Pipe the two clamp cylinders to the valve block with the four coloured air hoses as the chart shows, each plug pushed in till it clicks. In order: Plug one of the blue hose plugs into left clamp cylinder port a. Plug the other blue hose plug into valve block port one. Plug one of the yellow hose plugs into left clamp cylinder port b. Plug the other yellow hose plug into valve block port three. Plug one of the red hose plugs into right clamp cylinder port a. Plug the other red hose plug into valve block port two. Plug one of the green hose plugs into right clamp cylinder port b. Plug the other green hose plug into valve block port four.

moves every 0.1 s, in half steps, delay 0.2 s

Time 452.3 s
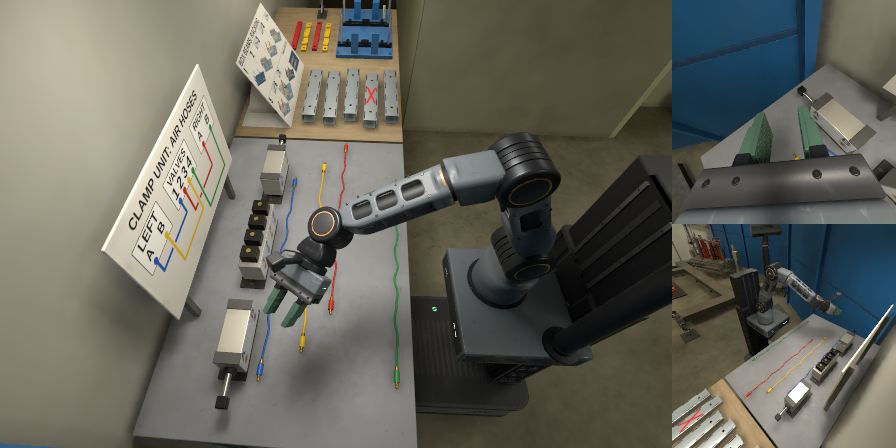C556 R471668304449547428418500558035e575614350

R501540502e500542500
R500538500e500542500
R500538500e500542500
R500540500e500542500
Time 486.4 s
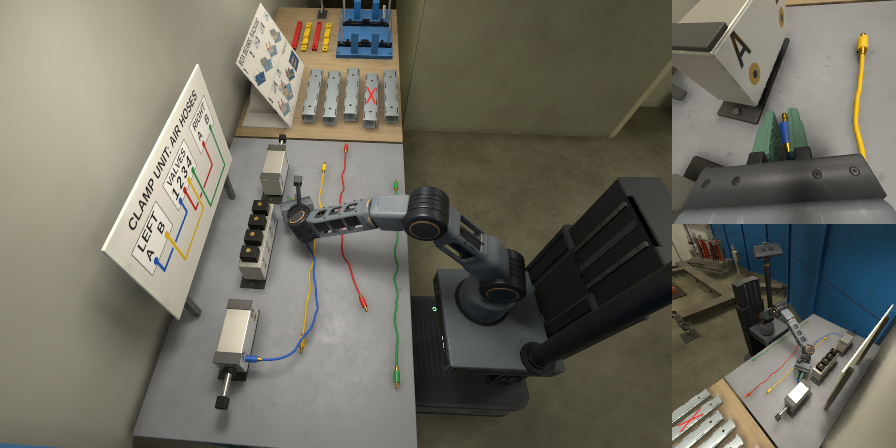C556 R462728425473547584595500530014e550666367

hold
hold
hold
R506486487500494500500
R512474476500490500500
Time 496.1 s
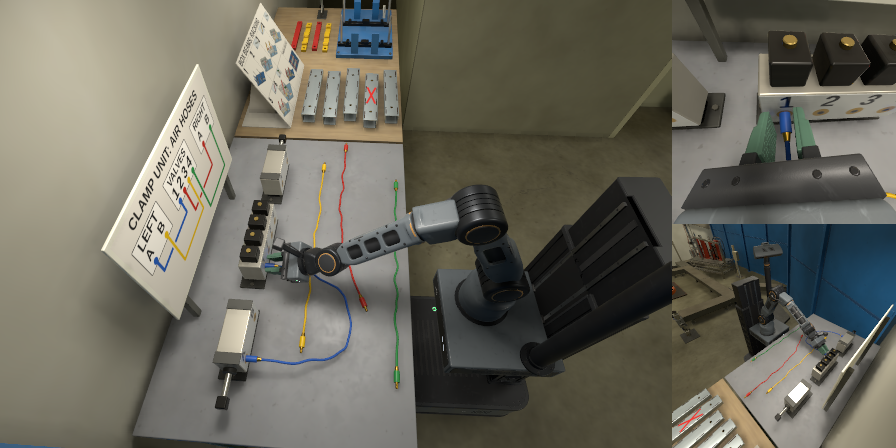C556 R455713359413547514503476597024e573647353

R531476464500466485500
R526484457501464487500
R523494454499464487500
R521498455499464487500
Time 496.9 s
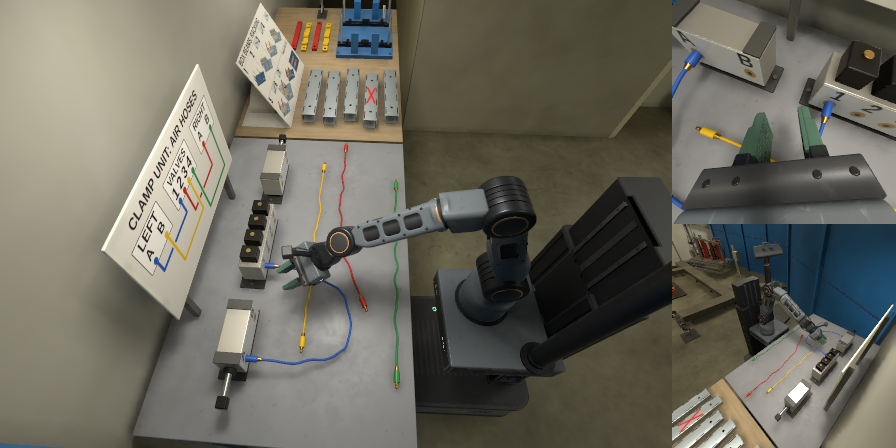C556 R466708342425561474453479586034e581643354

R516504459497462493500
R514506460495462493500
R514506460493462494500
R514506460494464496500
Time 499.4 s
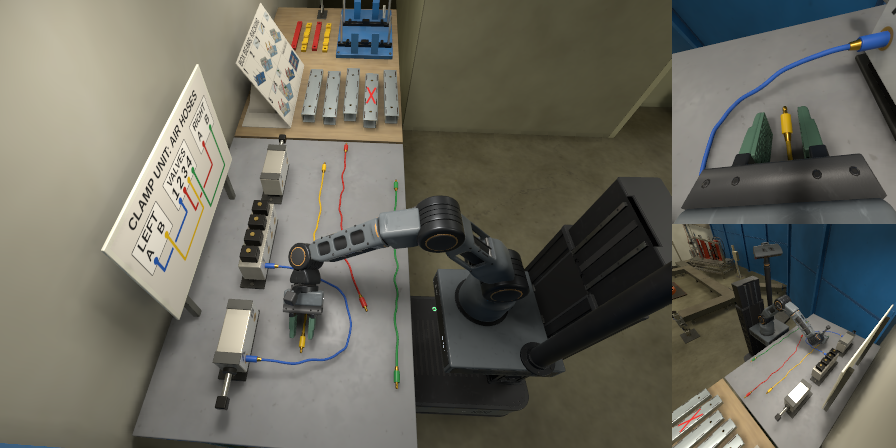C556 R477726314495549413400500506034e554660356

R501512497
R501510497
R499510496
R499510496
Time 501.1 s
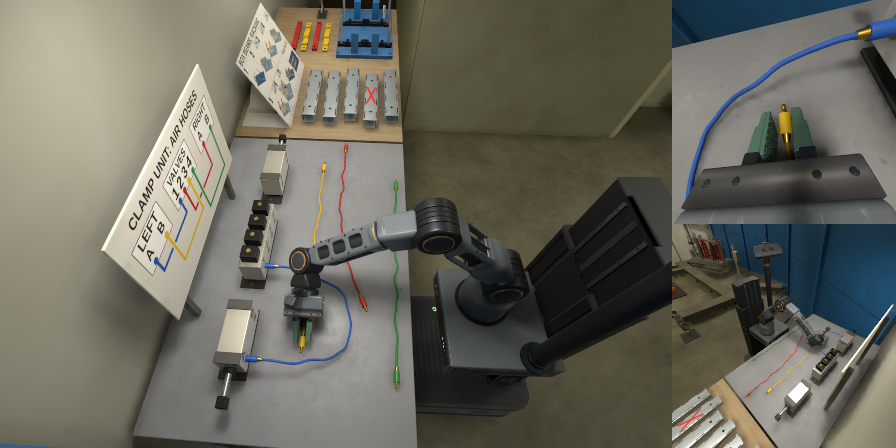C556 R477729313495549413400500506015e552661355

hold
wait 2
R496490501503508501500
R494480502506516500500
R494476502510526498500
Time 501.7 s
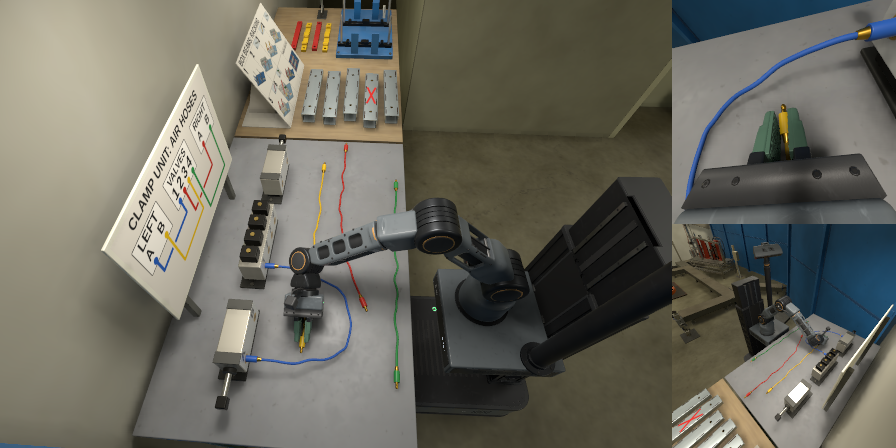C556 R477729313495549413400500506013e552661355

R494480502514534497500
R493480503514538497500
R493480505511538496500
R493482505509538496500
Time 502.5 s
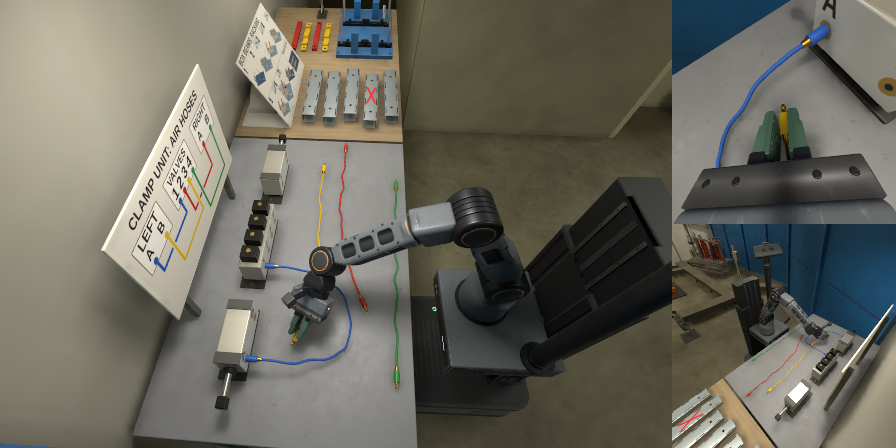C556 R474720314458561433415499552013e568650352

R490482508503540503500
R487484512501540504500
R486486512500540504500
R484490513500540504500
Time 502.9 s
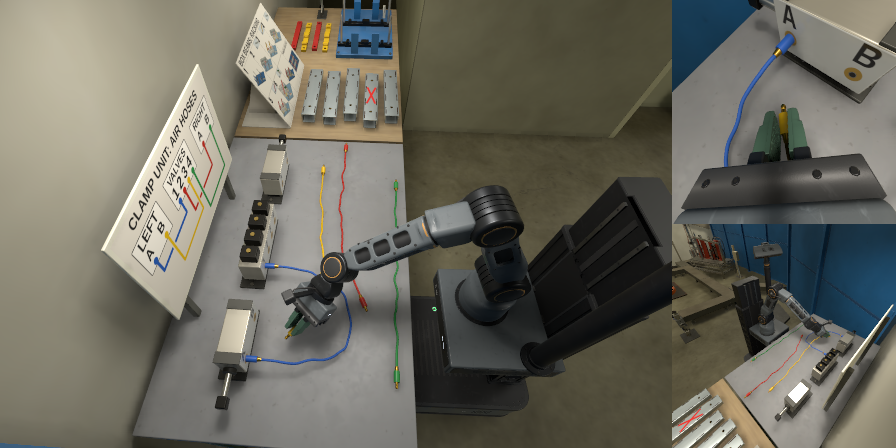C556 R471716316438562452436497577013e576645350

R482494514500542504500
R480500515498540505500
R480502515496540506500
R478504515496540506500
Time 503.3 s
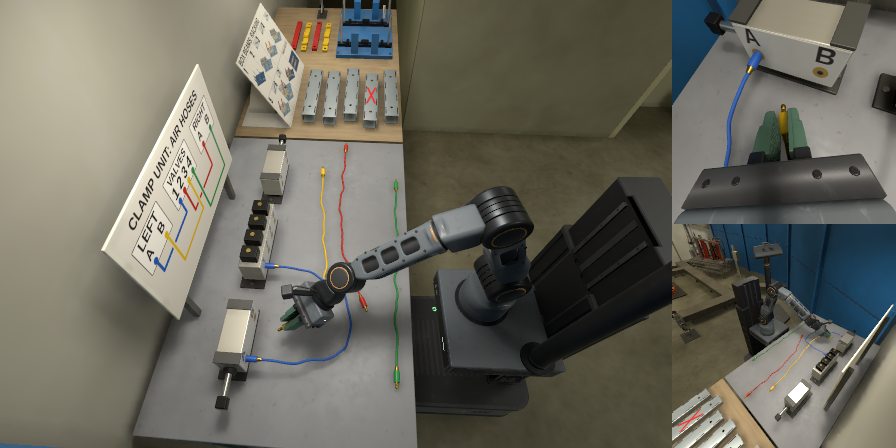C556 R468715319426560469458496591013e578645349

R477500513497540508500
R477500512496538510500
R474500510496536512500
R473502507496530512500
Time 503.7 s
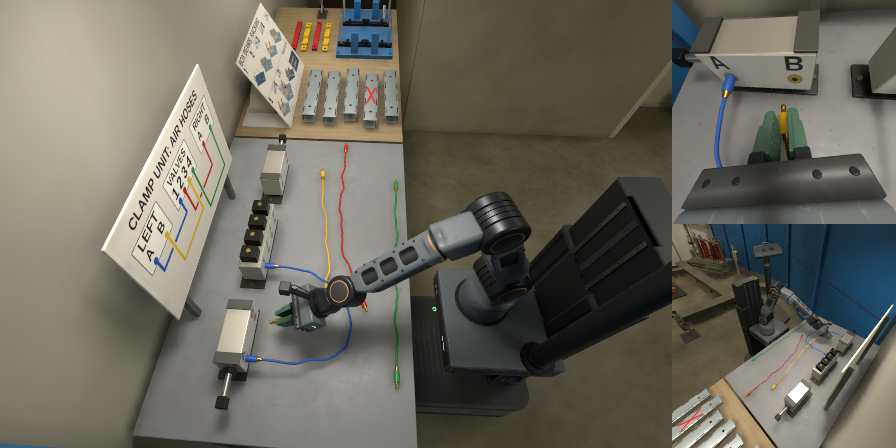C556 R462716322417555492489498599013e576646345

R474502506497522508500
R484500502498512505500
hold
R500500500
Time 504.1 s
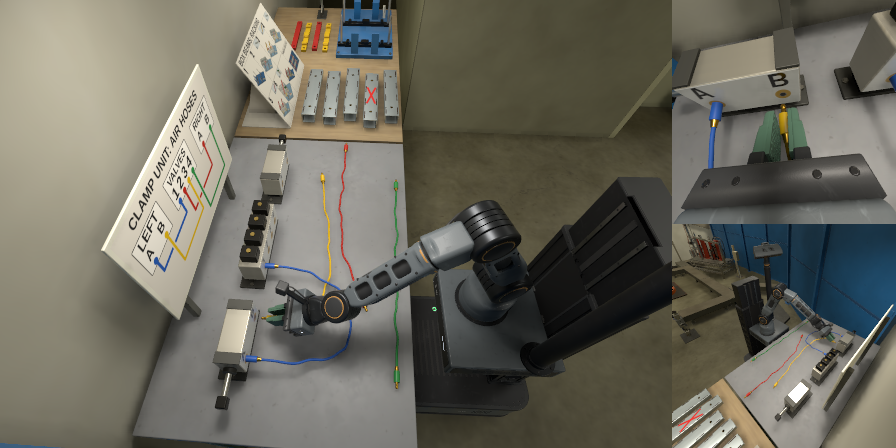C556 R457716323413549505506500600013e571649343

hold
R498500501
R492500501
R484500502
R479500502
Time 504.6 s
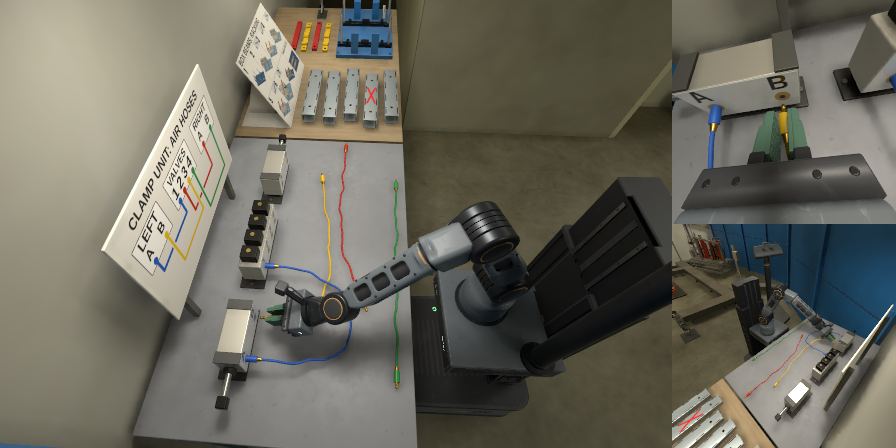C556 R457716323413549505506500600013e571649343

R481500501
R483498500
R484498502
R479498502
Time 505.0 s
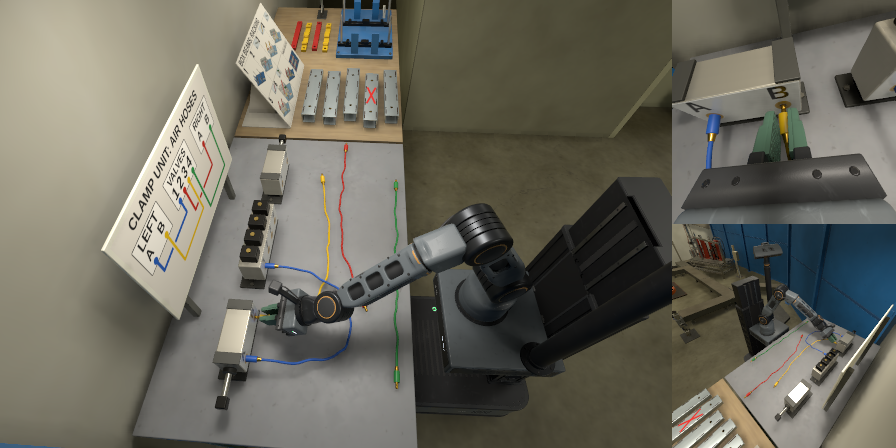C556 R453716323413549505506500600013e568650342

R477498503
R477496503
R475498503
hold
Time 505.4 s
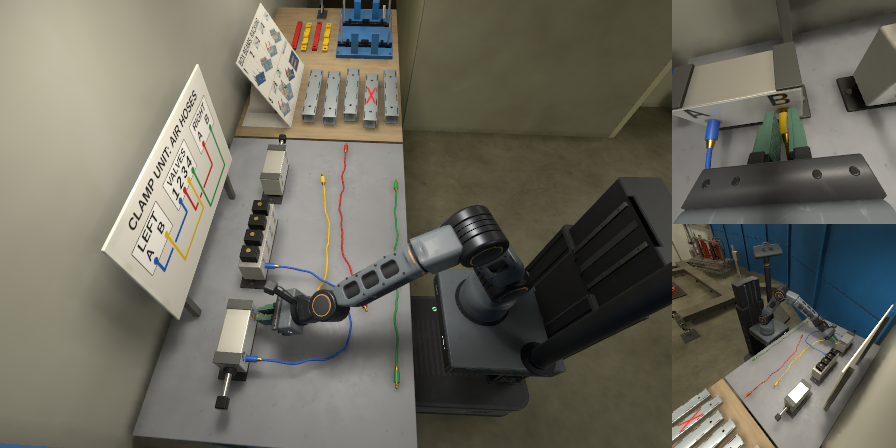C556 R452716323414550505506500600013e567651342

hold
hold
R490498502
R496498500
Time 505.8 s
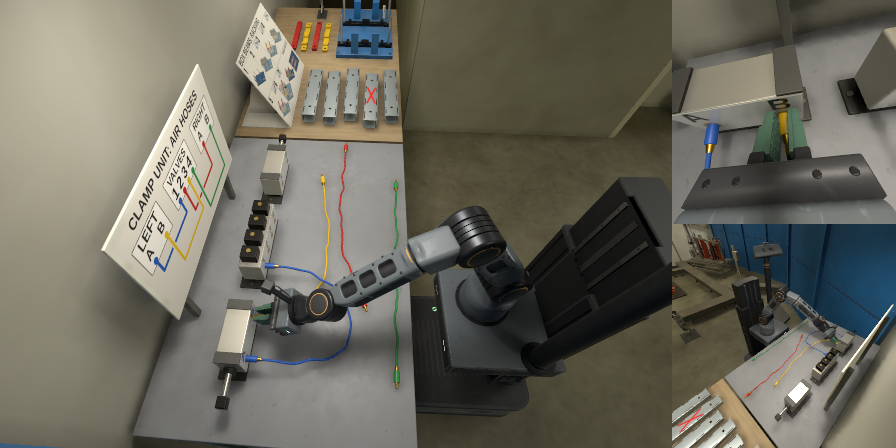C556 R450716323414550505506500600013e566652342

R500500500
R502500499
hold
hold
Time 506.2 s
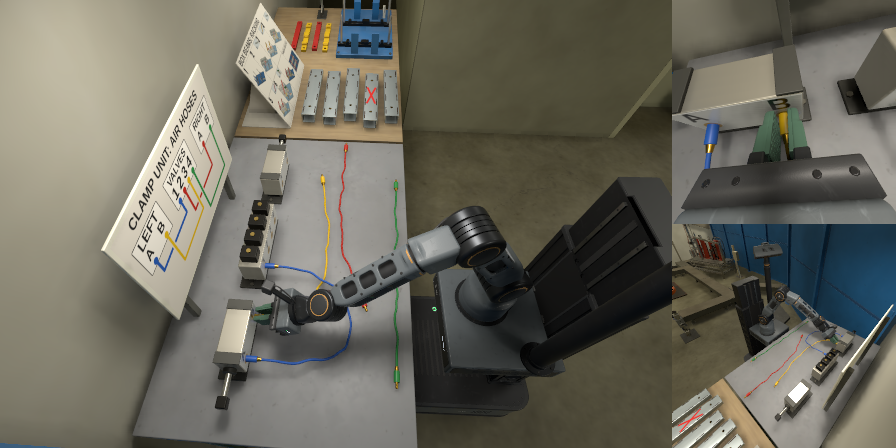C556 R450716323413549505506500600013e566652342

hold
R503500501500500500511
hold
hold
hold
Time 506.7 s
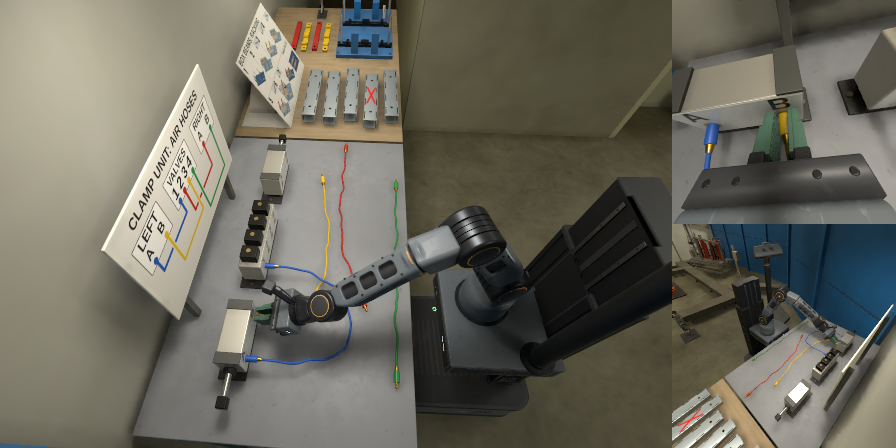C556 R450716323413549505506500600013e566651342

hold
hold
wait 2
R513482501499500503510
R526462507500502504500
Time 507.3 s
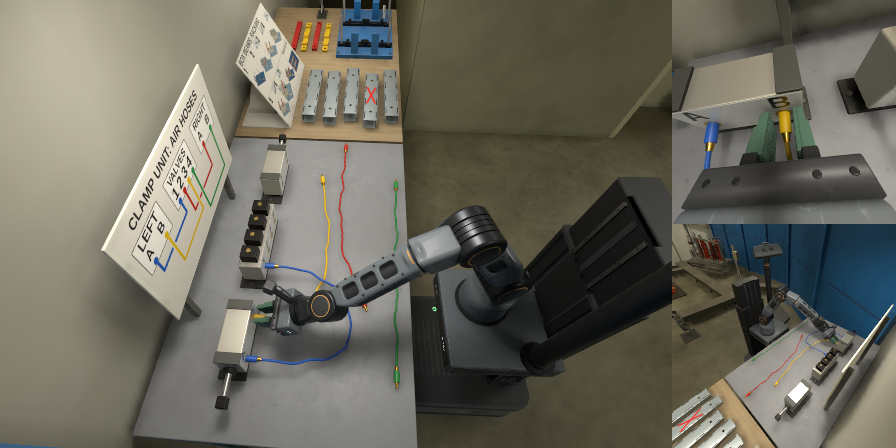C556 R451716323413549505506500600024e567651342

R541450531498510505500
R543456558498516505500
R540470588499524503500
R532488606500530500500
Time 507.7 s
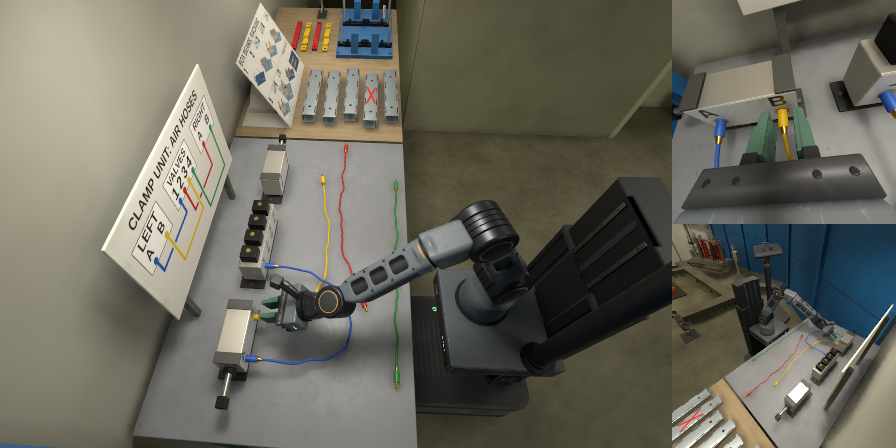C556 R456710326412547507509501600024e573648344

R524502613499532498500
R524504618499534498500
R524504618499536498500
R525504615500538500500
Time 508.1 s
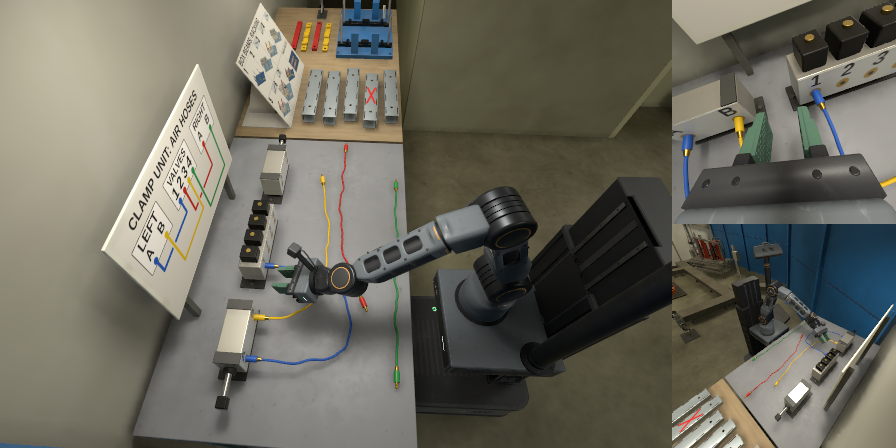C556 R463706349415546526530502595034e581644350

R526506617500538500500
R526504617500538500500
R525504615500538500500
R527504614502538499500
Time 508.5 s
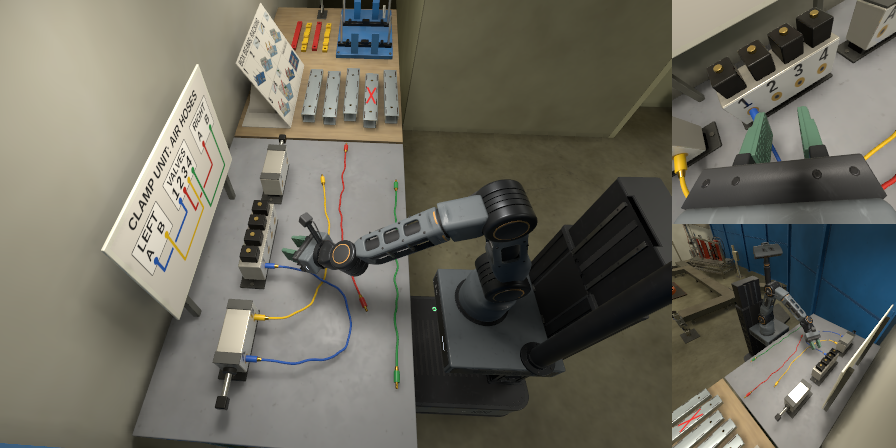C556 R468707374425547547554503584034e581644353

R527504614500540500500
R527504614501540502500
R527502614501540502500
R527504614501538502500
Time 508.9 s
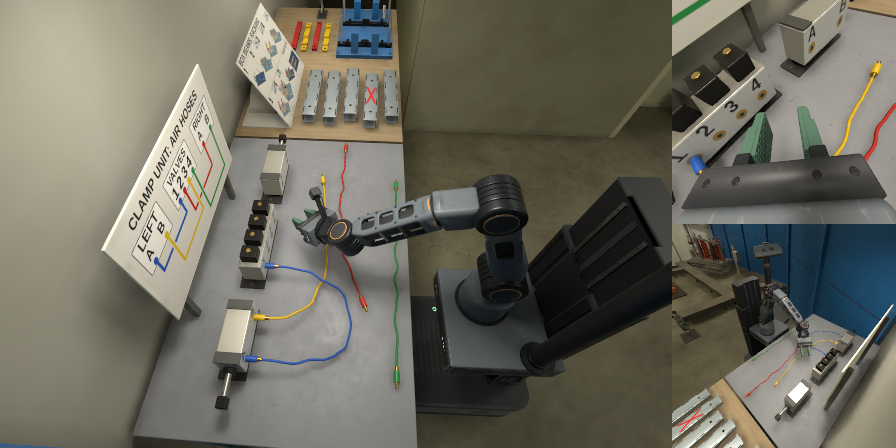C556 R473708395438547564573503569034e579644356

R526502612501538504500
R526504612501538504500
R527510610501536504500
R526522606501534502500
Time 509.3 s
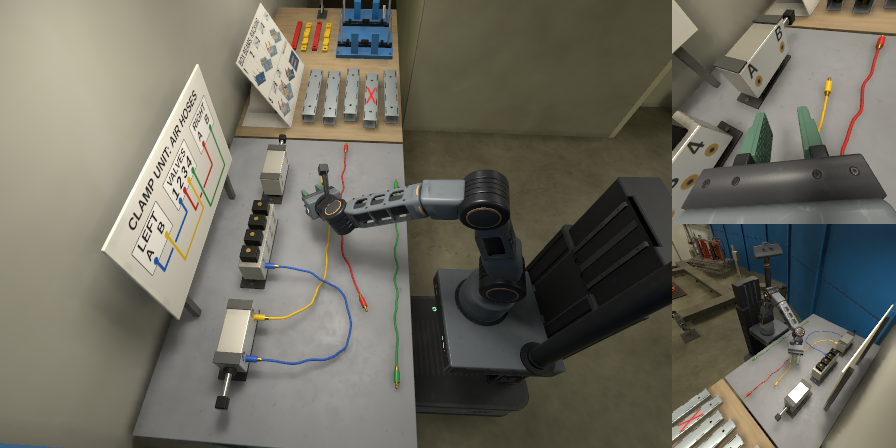C556 R479708422460545580590504543034e572648364

R520544593499530498500
R513562570498524494500
R507566545497518493500
R503556523497510493500
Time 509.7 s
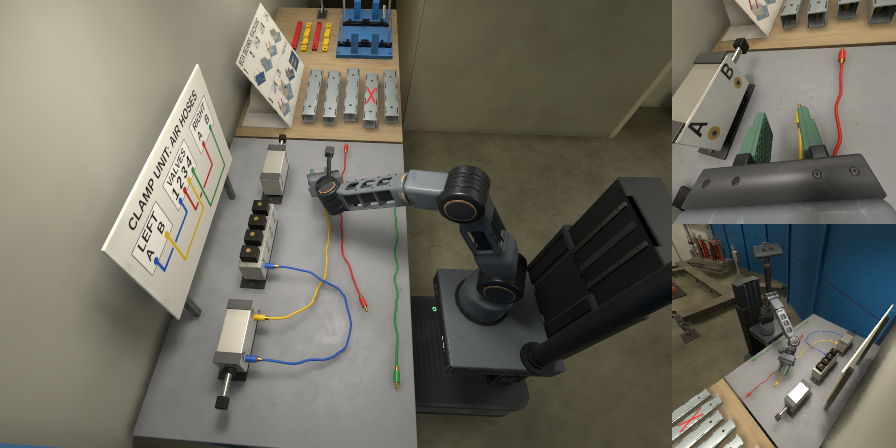C556 R484715443479546587598504521034e564655372

R500532506
R498512501
hold
hold
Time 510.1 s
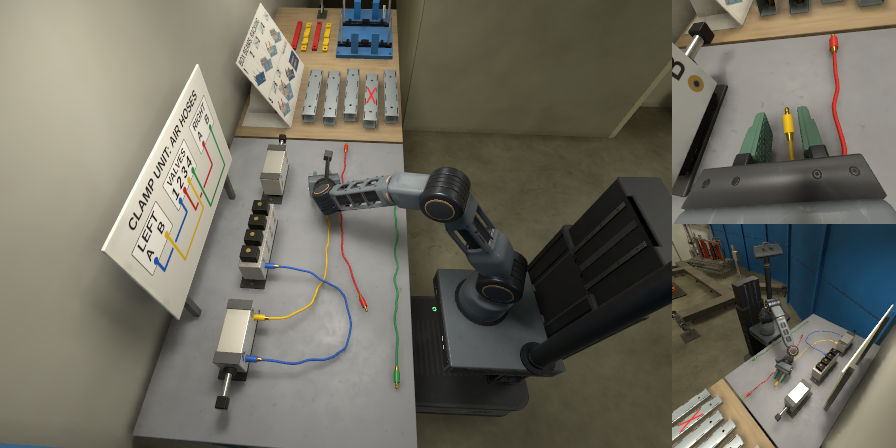C556 R484724447487548587599501515034e559659375

R500500500
R501504502
R501508504499500498490
R501512504
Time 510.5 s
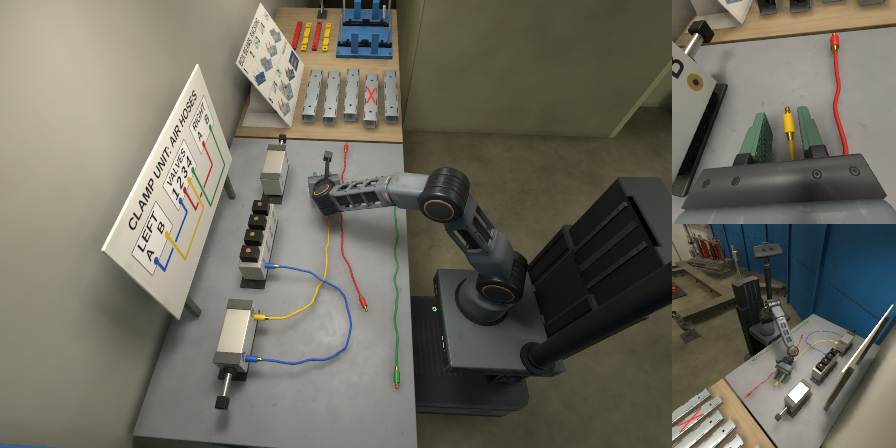C556 R484725447487548587599501515034e559659375

R501510504
R501510504
R500512504
R500512504
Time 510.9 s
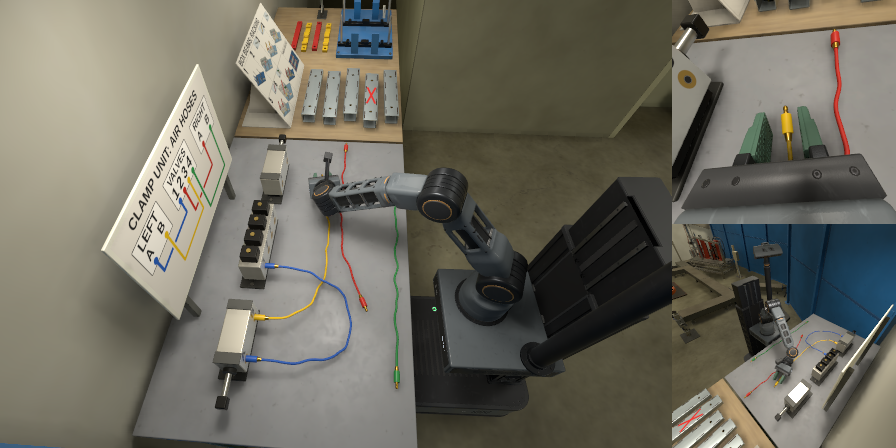C556 R484727448487548587599500515025e559660375

R499512503
R501510502
R500512504
R500500500
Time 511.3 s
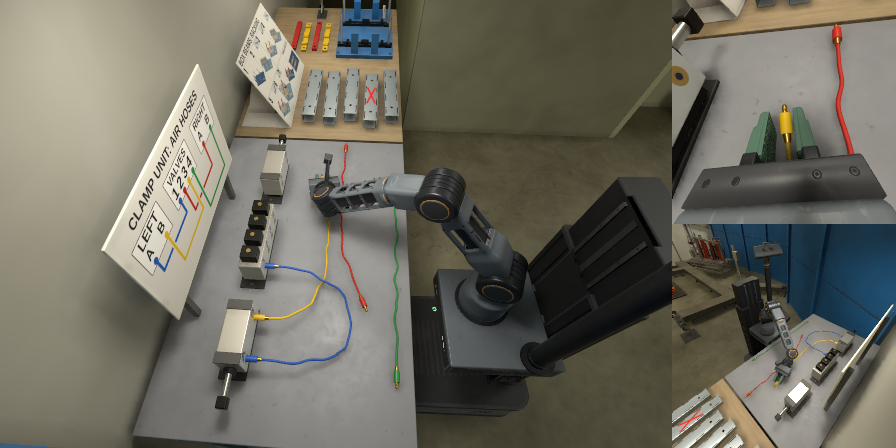C556 R484729448487548587599500515024e558661376

hold
hold
hold
hold
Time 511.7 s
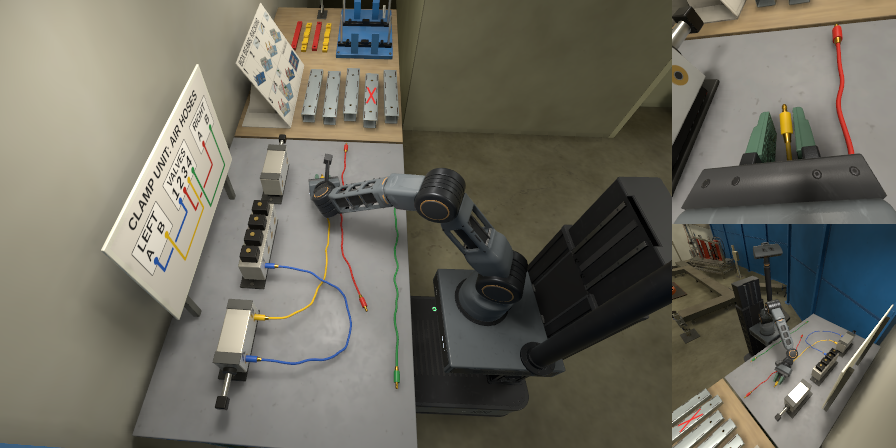C556 R484729448487548587599500515024e558661376

hold
R500500500500500500476
hold
hold
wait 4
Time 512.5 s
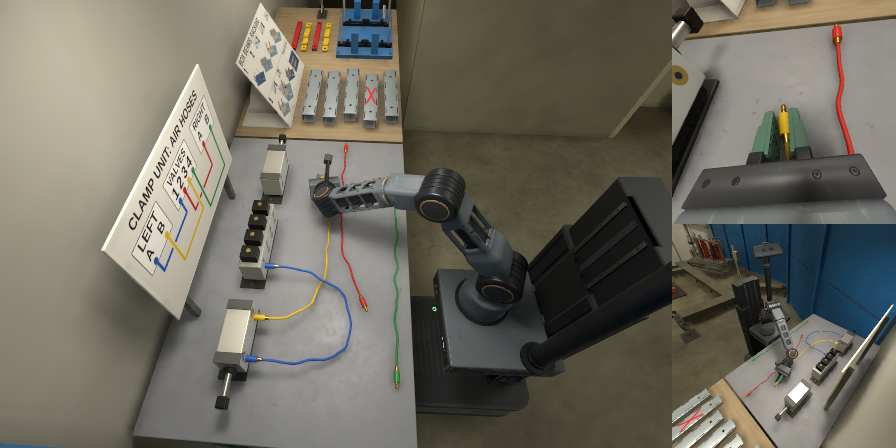C556 R484729448487548587599500515014e558661376

hold
R498478494499494503500
R494456485497486503500
R491442471492476501500
R485444458489468500500
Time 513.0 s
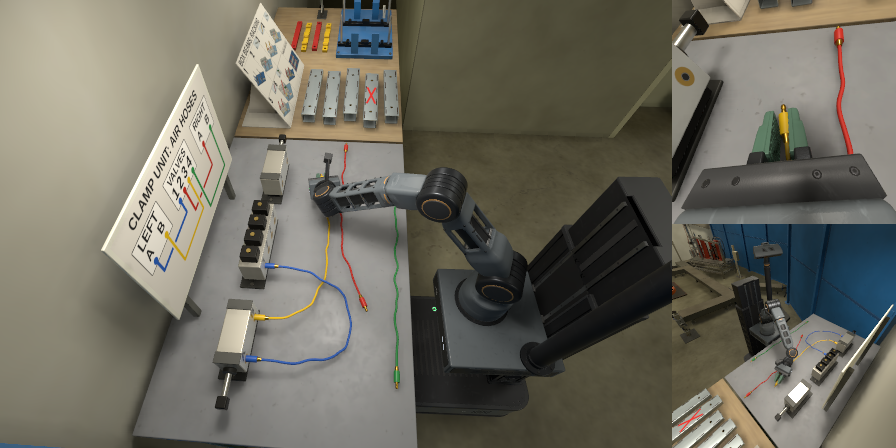C556 R484726448484548586598501518014e559660376

R483456447488464498500
R482472440490462496500
R481484437491460495500
R482492438491462495500
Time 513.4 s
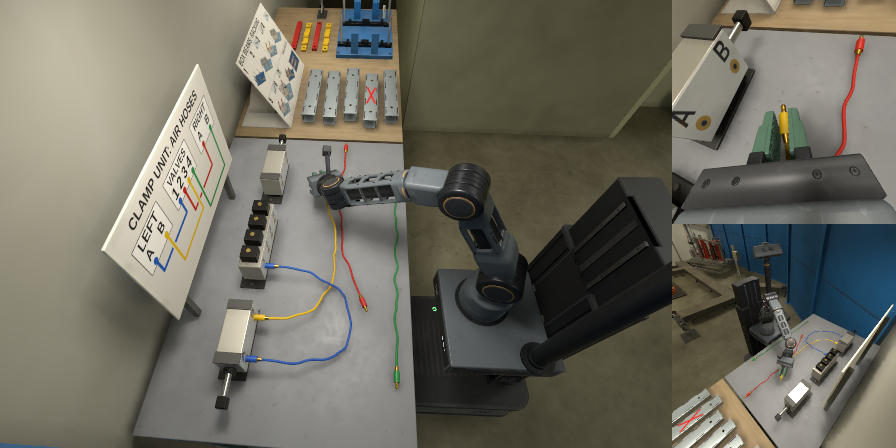C556 R481716438466554577592502540014e568652371

R484500439494462496500
R484502439494460496500
R484502438495460498500
R483502436497460499500
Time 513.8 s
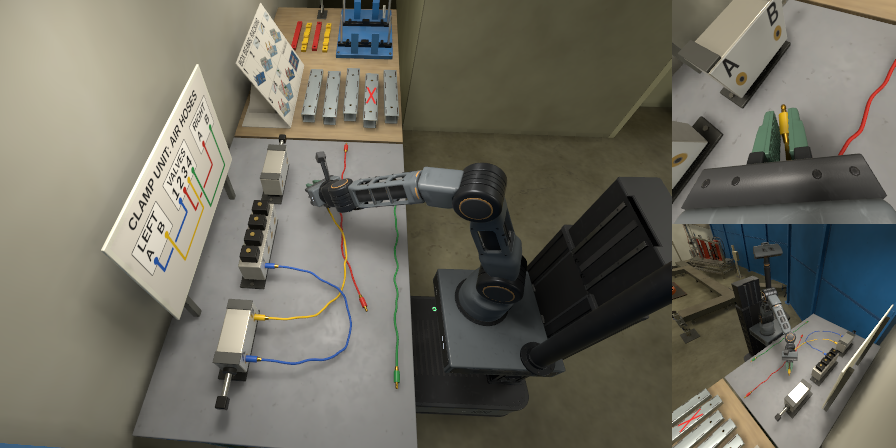C556 R477715424446560559575501566014e575647366

R485502435498460501500
R485500435499462503500
R484502433500462504500
R485502435501462504500
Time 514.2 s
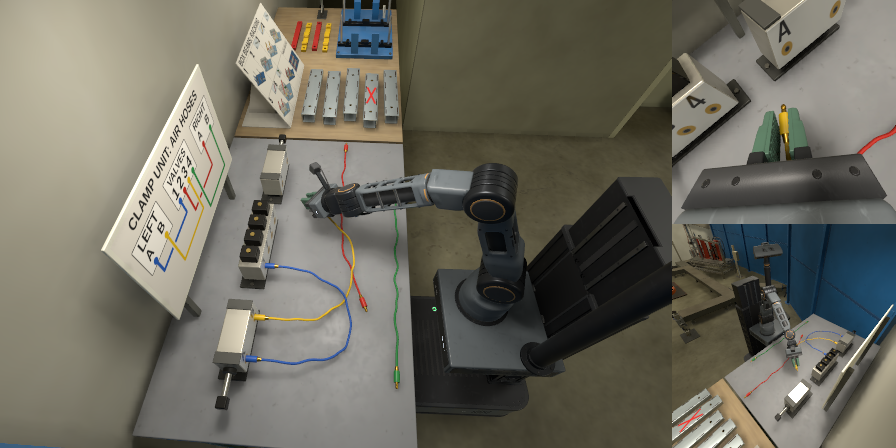C556 R474715412433561543556502583014e578645365

R490502448501470504500
R490500465501480504500
R491500473501484504500
R491500473502486506500
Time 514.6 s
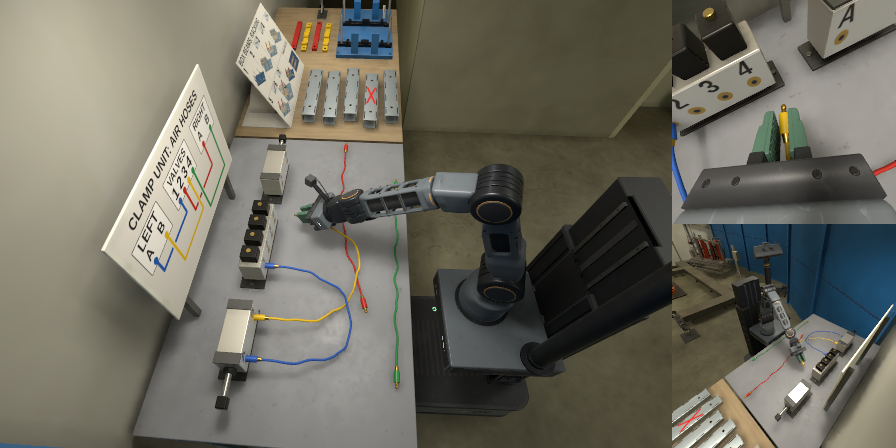C556 R471715399423558526533503594014e580644363

R493500473502486506500
R486502460503480507500
R475502443504472511500
R461504447504472511500
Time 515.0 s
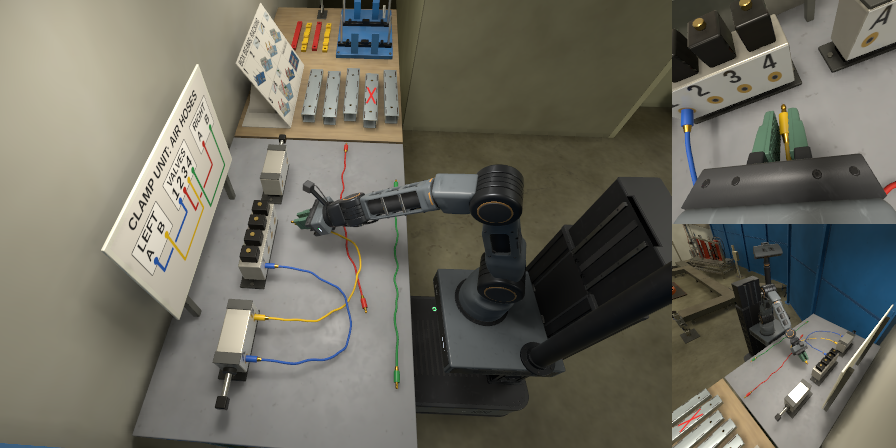C556 R470715394419556519524502597014e581644363

R456506466504478511500
R466504486503488507500
R485500495
hold
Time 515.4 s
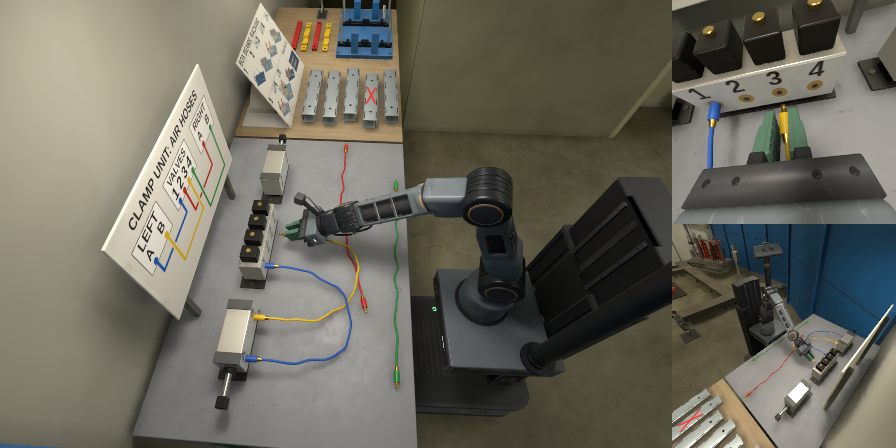C556 R461716385413548505506500600014e575647363

hold
R492502501
R484502502
R479502502
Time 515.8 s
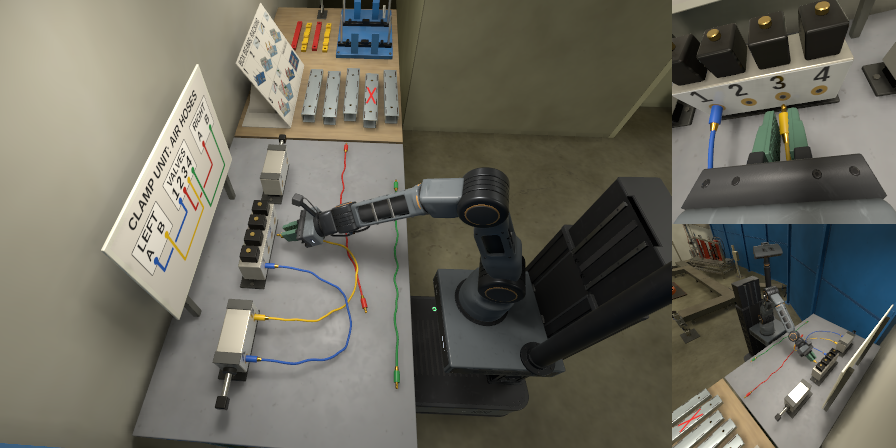C556 R460716384412548505506500600014e574647363

R482498503
R484498502
R481496501
R479496502
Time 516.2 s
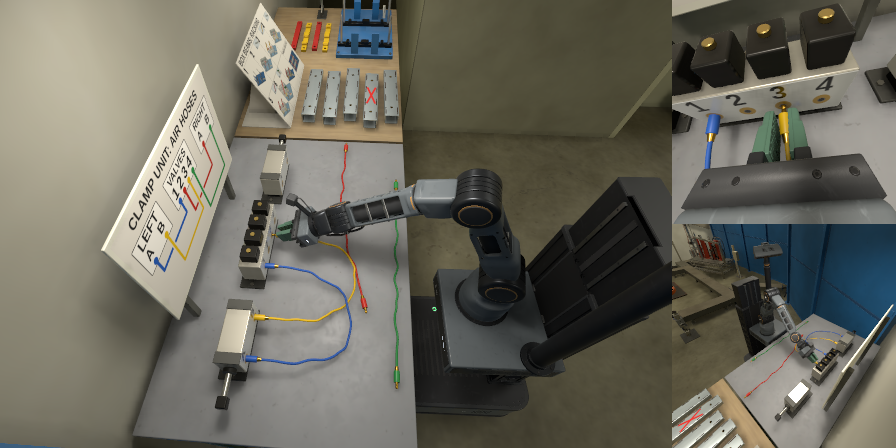C556 R457716385413548505506500600014e571648364

R477498501
R479496502
R477496501
hold
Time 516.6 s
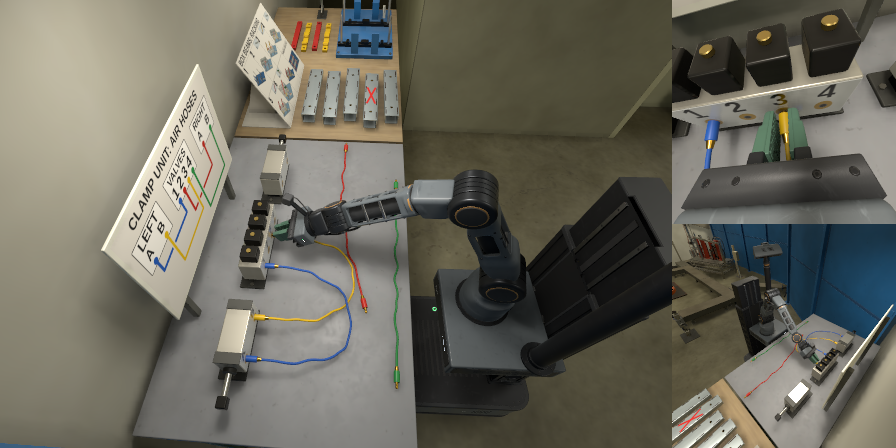C556 R455716385413549505506500600014e570649364

R486498502
hold
hold
R492498501
R498498501
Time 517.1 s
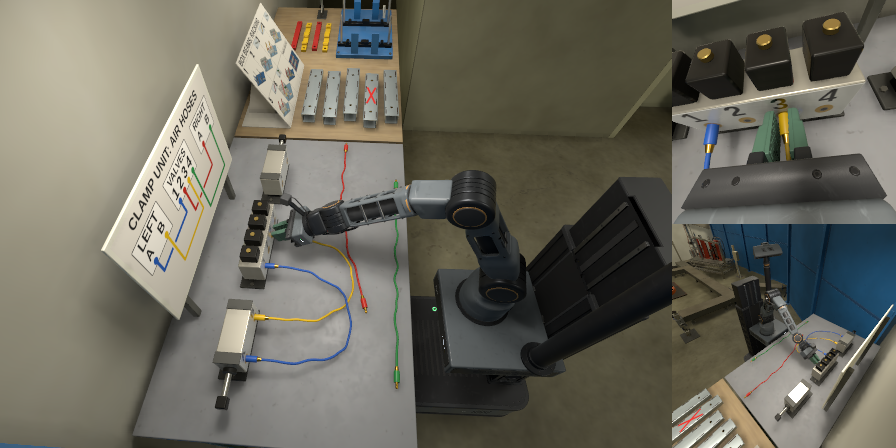C556 R454716385413549505506500600014e569650364

R501498502
R504498500
hold
hold
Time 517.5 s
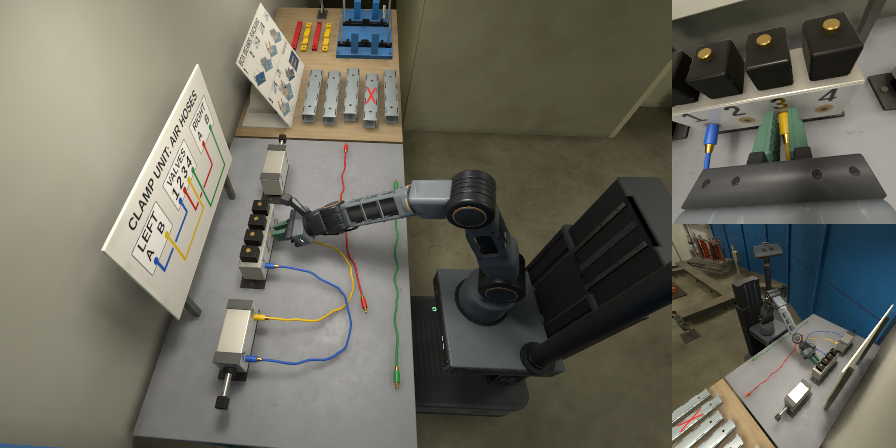C556 R454716385413548505506500600014e569649364

R502498499
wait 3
R500500500
hold
hold
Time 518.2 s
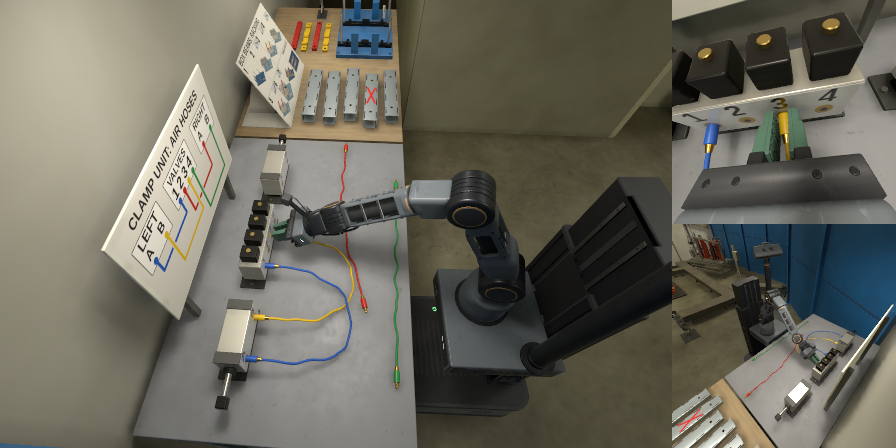C556 R454716385413548505506500600014e569650364

hold
R500500500500500500510
hold
hold
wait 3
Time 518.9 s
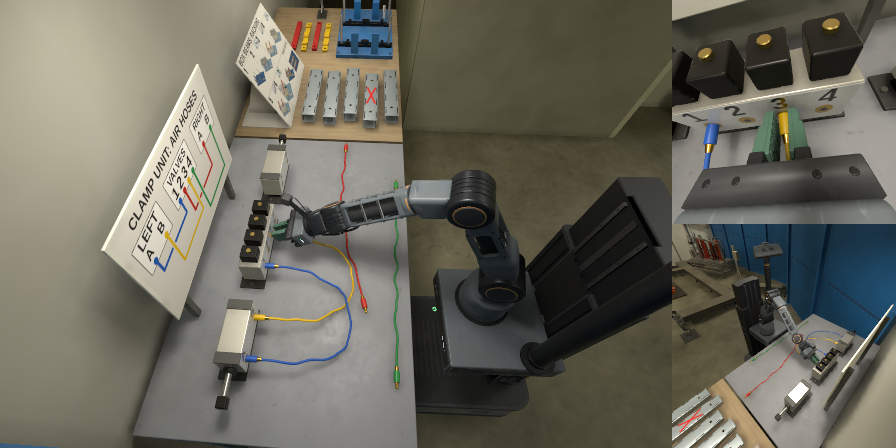C556 R454716385412548505506500600017e569650364

hold
hold
R516480502500502500510
R533462508501506502500
R551452531500518500500
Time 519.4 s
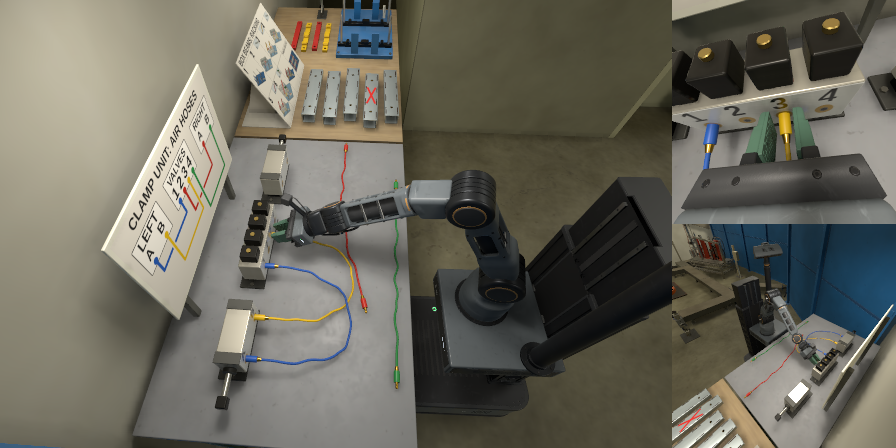C556 R454716385413548505506500600028e571649364

R556458559499528496500
R554472582496534495500
R548490593495536493500
R541502598496538491500
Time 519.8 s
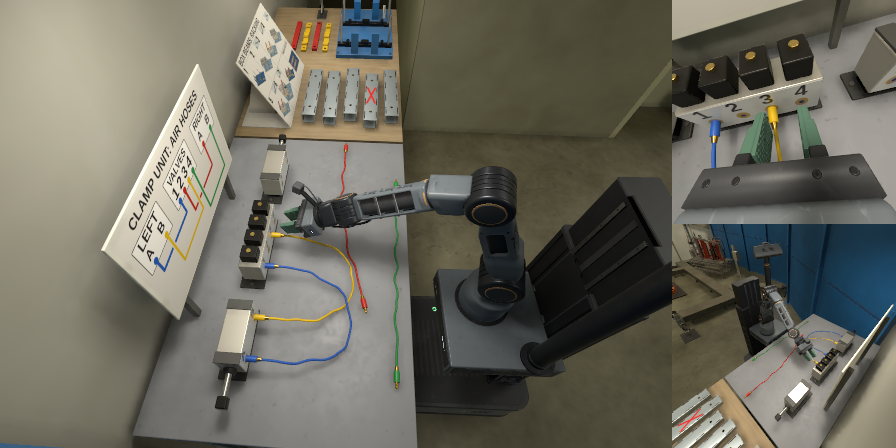C556 R464707393414549517520500598034e581644362

R539506596496540491500
R538506595497540493500
R537504593498540494500
R537502591500542496500
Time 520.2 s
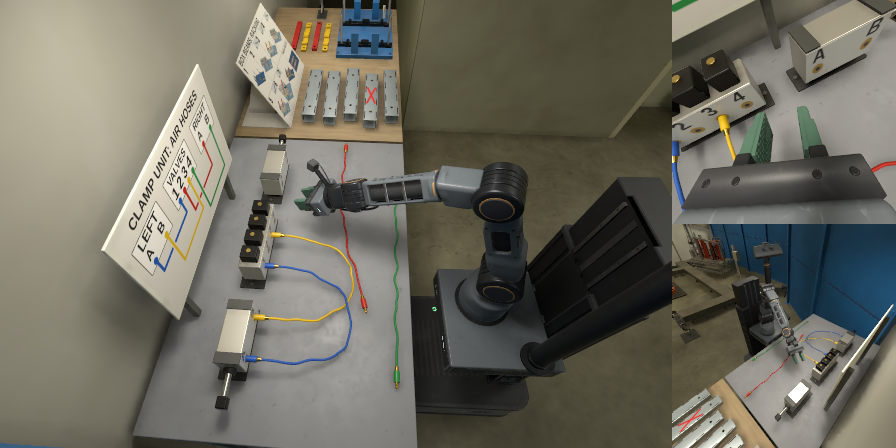C556 R473707413425554538546502589034e582644365

R537502591501542497500
R536502589499540498500
R538504588500540500500
R538504588502542499500
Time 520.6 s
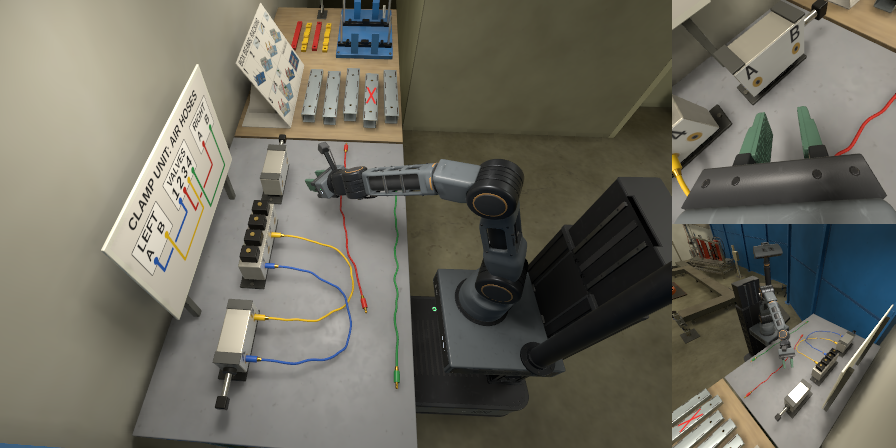C556 R481708432440556557569501572034e580645369

R536502585504540500500
R537502586505540502500
R537502586505540502500
R537502586506540504500
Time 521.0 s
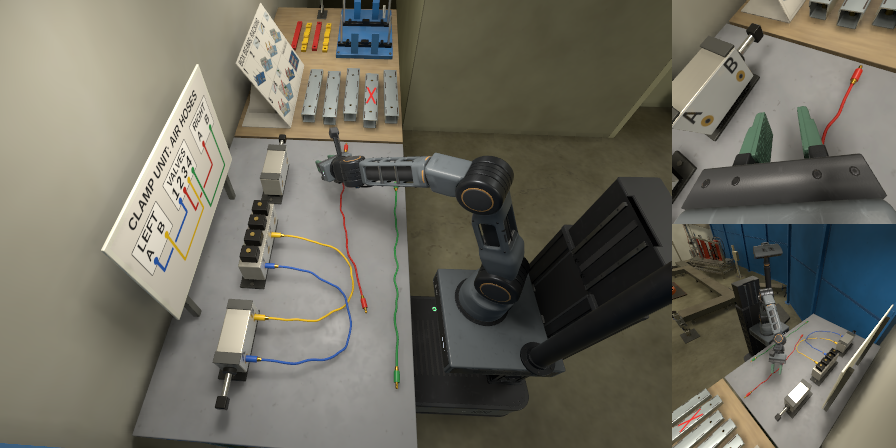C556 R488708448457556571585500552034e577648372

R539502586509538505500
R540508588509538505500
R537518586509538505500
R532540580507536501500
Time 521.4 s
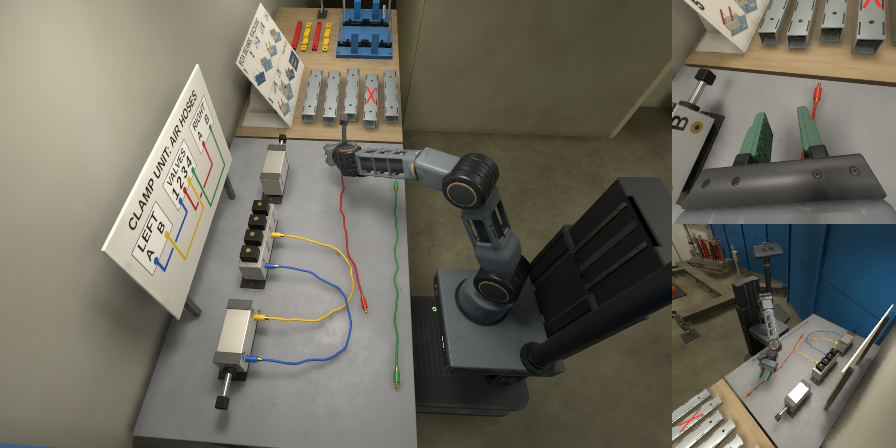C556 R496709467477552583597501526034e572652379

R527562567506532498500
R518568545505524496500
R507558523503514497500
R503534507501508497500
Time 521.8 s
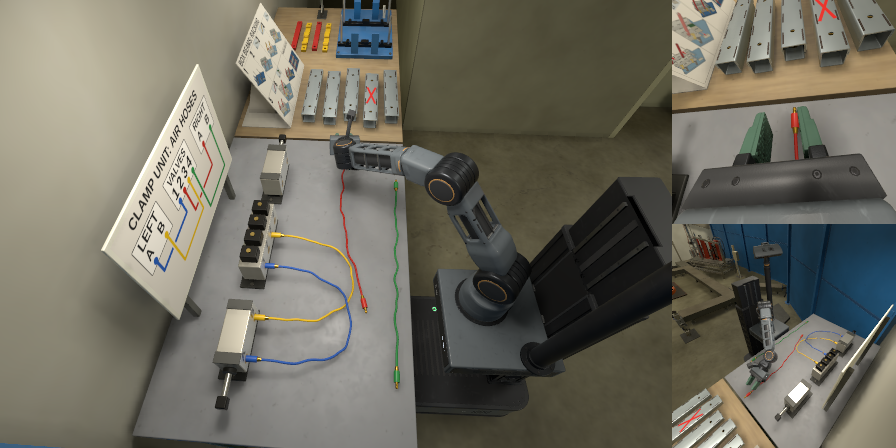C556 R503718485501547588600502498034e563664391

hold
hold
hold
hold
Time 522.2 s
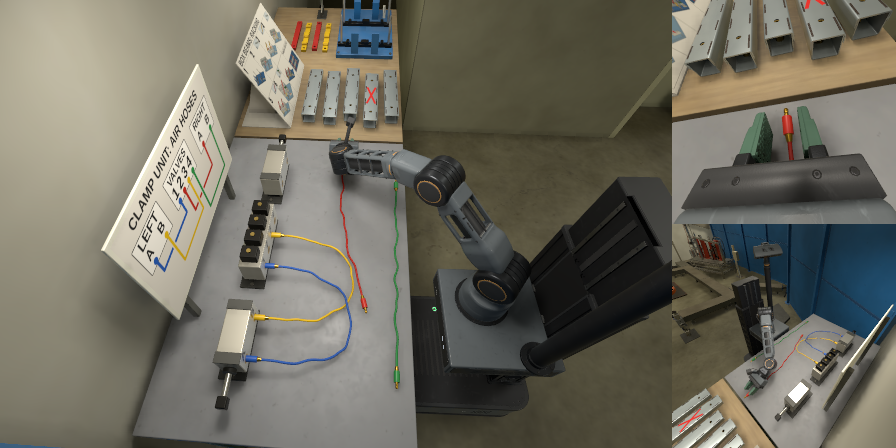C556 R504724486506546588600500493034e561667393

R500504500
R501510502500498500490
R501512504
R501512504
R501512504
R501512504
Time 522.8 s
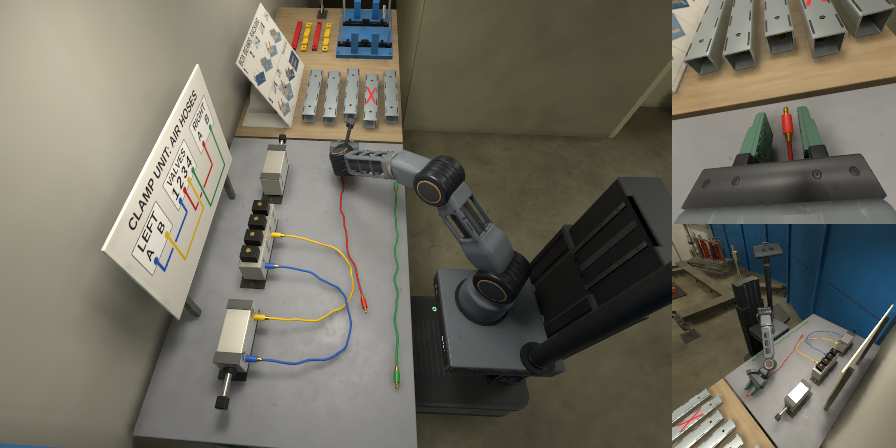C556 R504726487505546588600500494031e561668393

R501510504
R501510504
R500512504
R500512504
